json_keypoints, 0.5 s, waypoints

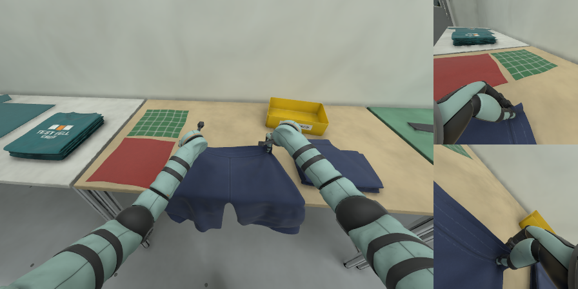R 695 -174 39, 5 1 -100, 100 1 5, 0, tips 13 32 105, 19 42 105, 3 39 105. L 693 169 45, 67 -26 -70, -15 -96 21, 0, tips 14 -34 105, 18 -43 106, 3 -40 105. Base. Head 5 36. Camera 136 7 550, 75 7 -66, 8 -100 -1
{"right": {"points": [688.5, -174.5, 159.0, 684.9, -173.7, 38.7, 704.9, -173.6, 39.7], "thumb": [12.7, 32.0, 105.3], "index": [18.7, 41.8, 105.4], "middle": [2.8, 39.4, 104.8]}, "left": {"points": [612.7, 200.0, 128.9, 691.4, 159.2, 47.4, 694.4, 178.5, 43.1], "thumb": [13.6, -34.0, 105.5], "index": [18.2, -43.2, 105.8], "middle": [3.0, -39.7, 105.5]}, "base": [0.0, 0.0, 0.000], "head": [0.081, 0.621]}

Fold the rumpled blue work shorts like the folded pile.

{"right": {"points": [700.4, -174.7, 156.4, 696.7, -173.9, 36.0, 716.7, -173.9, 37.1], "thumb": [17.6, 67.6, 85.6], "index": [13.8, 17.2, 91.5], "middle": [4.6, 30.0, 98.9]}, "left": {"points": [624.9, 197.5, 128.6, 703.0, 159.3, 45.3, 705.5, 178.7, 41.1], "thumb": [17.9, -70.1, 84.9], "index": [14.9, -18.9, 92.7], "middle": [4.7, -28.6, 98.4]}}
